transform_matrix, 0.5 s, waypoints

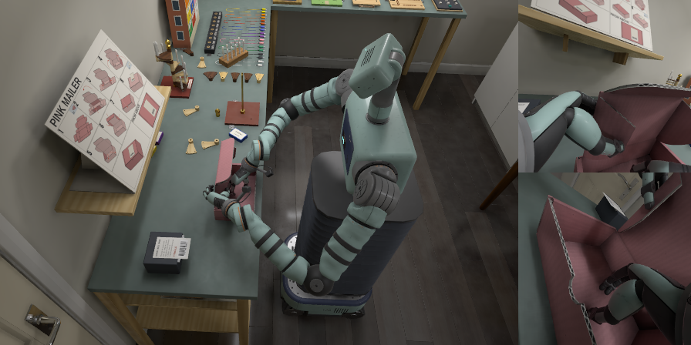R 448 -7 865, 0 0 -100, 86 50 0, 34, tips 13 15 105, 17 62 106, 3 63 105. L 514 85 998, 5 -87 -50, -100 -1 -9, 38, tips 12 -8 104, 17 -59 106, 3 -58 105. Base. Camera 367 849 2042, 0 -63 -78, -100 -3 2
right matrix: -0.502 0.865 0.005 0.448 0.865 0.502 0.001 -0.007 -0.001 0.005 -1.000 0.865; gripper: 0.034; thumb: 0.013 0.015 0.105; index: 0.017 0.062 0.106; middle: 0.003 0.063 0.105
left matrix: -0.078 -0.996 0.053 0.514 -0.500 -0.007 -0.866 0.085 0.863 -0.094 -0.497 0.998; gripper: 0.038; thumb: 0.012 -0.008 0.104; index: 0.017 -0.059 0.106; middle: 0.003 -0.058 0.105
base: 0.000 0.000 0.000

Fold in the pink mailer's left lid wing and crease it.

right matrix: -0.495 0.869 0.001 0.446 0.869 0.495 0.000 -0.008 0.000 0.001 -1.000 0.853; gripper: 0.032; thumb: 0.020 0.018 0.105; index: 0.018 0.064 0.106; middle: 0.003 0.061 0.106
left matrix: -0.078 -0.996 0.054 0.516 -0.501 -0.008 -0.866 0.076 0.862 -0.094 -0.498 0.997; gripper: 0.027; thumb: 0.013 -0.009 0.104; index: 0.017 -0.047 0.106; middle: 0.004 -0.049 0.105
